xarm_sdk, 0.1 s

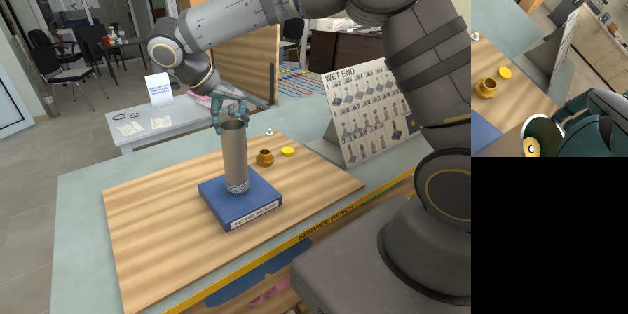R 445 134 1018, 0 1 -100, -10 -100 -1, 36, tips 13 7 105, 13 73 106, 6 38 53. Base. Camera -7 364 1273, 74 -38 -56, -50 -86 -7
arm.set_servo_cartesian([445.1, 134.1, 1017.8, -179.6, -0.1, -5.6])
arm.set_gripper_position(375)
arm.move_thumb(12.5, 7.3, 104.6)
arm.move_index(12.6, 72.7, 105.5)
arm.move_middle(5.6, 38.1, 52.6)
base.move(0.0, 0.0, 0.0)

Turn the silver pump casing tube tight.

arm.set_servo_cartesian([444.2, 133.3, 1018.2, -180.2, 0.1, -16.1])
arm.set_gripper_position(215)
arm.move_thumb(13.7, 25.3, 102.7)
arm.move_index(13.8, 52.9, 103.7)
arm.move_middle(5.6, 38.1, 52.5)
base.move(0.1, 0.0, 0.0)
